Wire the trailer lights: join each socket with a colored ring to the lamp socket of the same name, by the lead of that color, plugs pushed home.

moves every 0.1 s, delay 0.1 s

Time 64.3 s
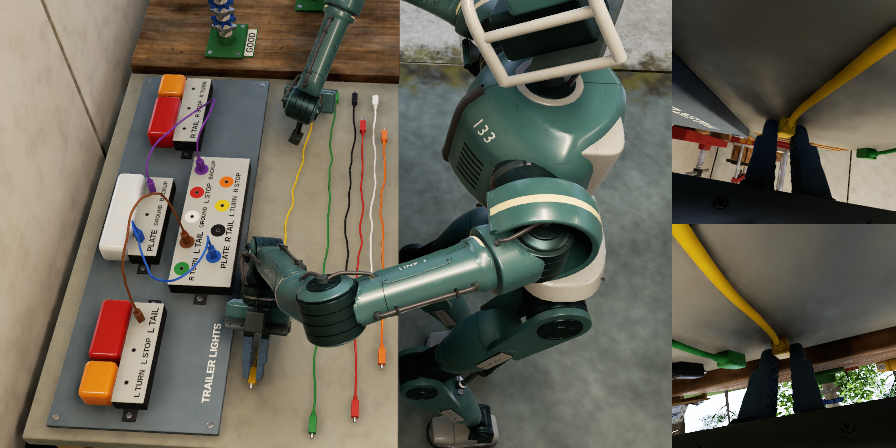C556 R485801548510560579401500513012e511717551 L460800374489560421599500487012e495722366

hold
hold
R500494499498500501500 L500494500502499501500
R500486499496502503500 L499486500505498502500
R498475498493504506500 L497476500508495503500
R495467496490506507500 L495469500511493505500
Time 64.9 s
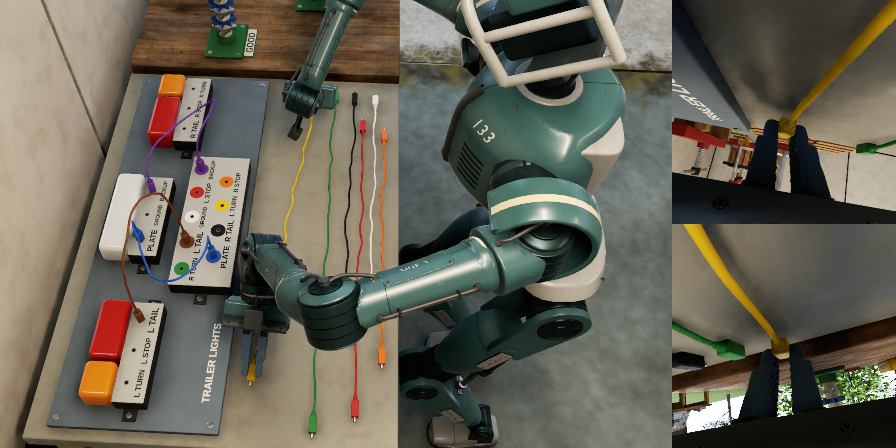C556 R485797547510564577401497515012e512715553 L460797374490564423599502489012e496720364

R492461494487507509500 L491464500514492506500
R491459493486508510500 L488463499515491507500
R489460492485508510500 L486464499515490507500
R487463489485508510500e518484512 L485466499515490507500
R484470484485508510500e511487506 L482471499516491507500
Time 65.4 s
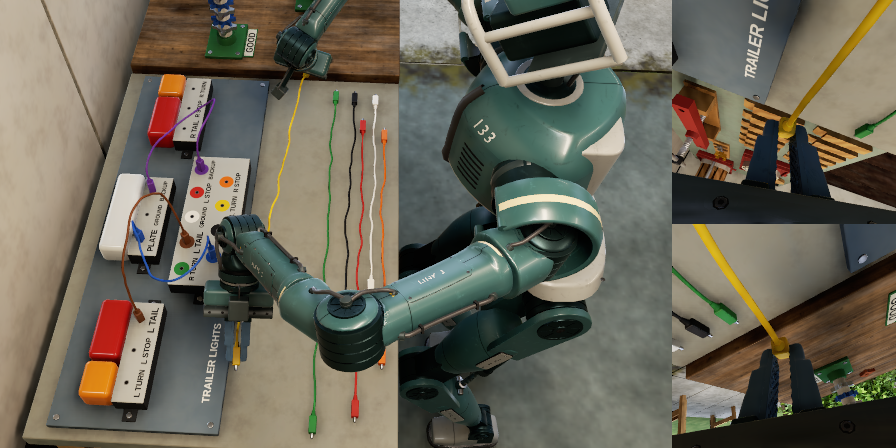C556 R480777544507581558405487530012e523705563 L454778374492580440599514506012e501709352

R481475478486508510500e504491501 L479476498516491507500
R479480473485508510500e500493498 L476481498515491507500
R478482470485508511500 L473484498515491507500e504496495
R477483470485509511500 L473485498515491508500e503497496
R477483470485509510500 L473484498516490508500e503498496
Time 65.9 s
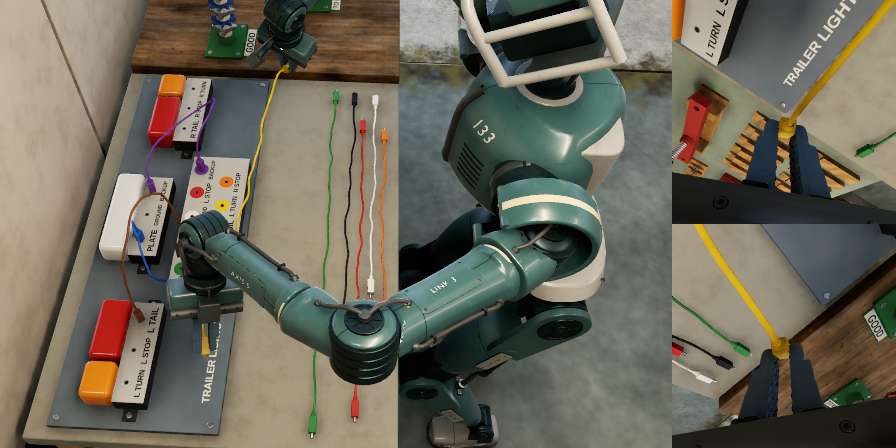C556 R470766531497594534414480548012e526700564 L442767373490592463594522528012e506705346

R477484469485508510500 L473485498516490507500e503499497
R477486466486508510500 L473485498515491507500
R479492460486508510500 L474489498515491508500
R480497453486507510500 L476494497515491508500
R482501447486507510500 L478499496515491507500
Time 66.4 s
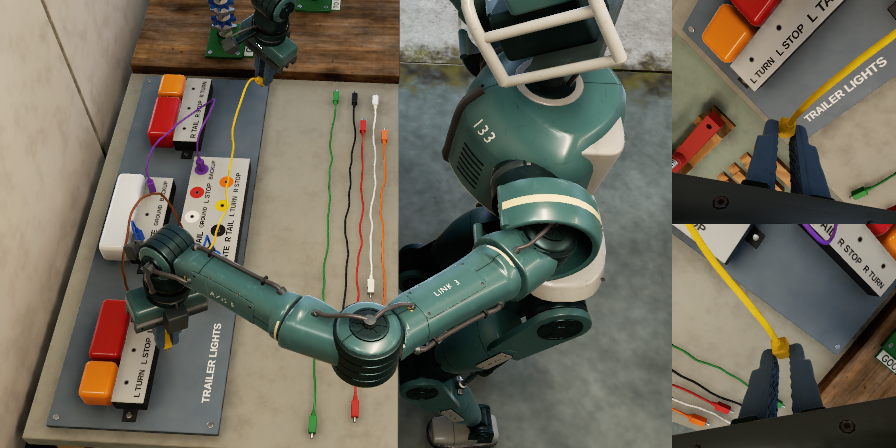C556 R459759512483598510427481565012e522699561 L428760372481597488584523550012e506705345

R482503444486508510500 L479502496515491507500
R483504443486508510500e482504481 L480505496516491508500
R482504443486507510500e482505480 L481505495516491508500
R483504443486507510500e481506477 L481505494515491507500
R483505445486507509500e482508477 L480505495515490507500
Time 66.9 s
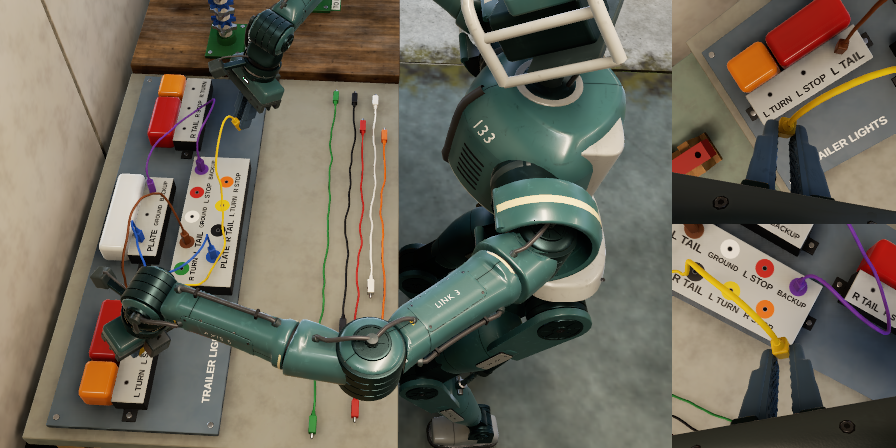C556 R450761483466594490439487578012e513702551 L418761370468594511572516568012e507711343

R484510451487507509500e484512479 L481507496515491507500
R486516460489506508500e487516483 L483511496514492507500
R491527474491505507500e491519489 L488520497512493506500
R494535486493504505500e495522495 L492529498510493505500
R496540493494503504500e498526500 L495535499508495504500
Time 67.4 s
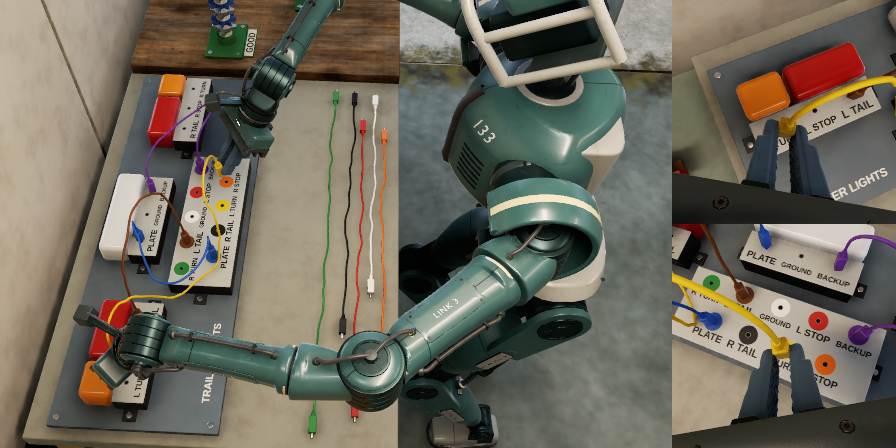C556 R443770462452584476450496587012e505708541 L409768368456585528559505580012e508718342

R497538496495503504500e498524499 L496536500507496503500
R498530497496502503500 L498529500505497503500
R499519498497501502500 L499519500503498502500
R499508500 L499507500
R500503501
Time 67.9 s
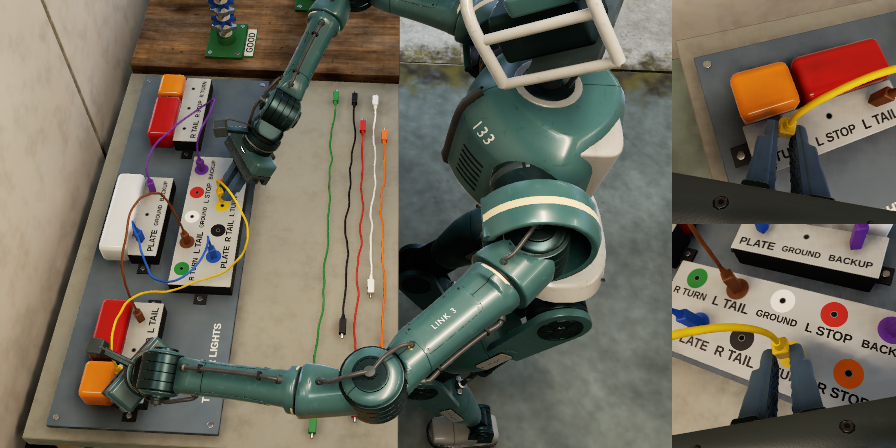C556 R442785460447580472453500588012e504719540 L408782368450580533554500584012e510727341

hold
hold
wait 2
R499503501 L500503500501500501500
R498506502 L500507500501500502500
R498510502500500501500 L501510500
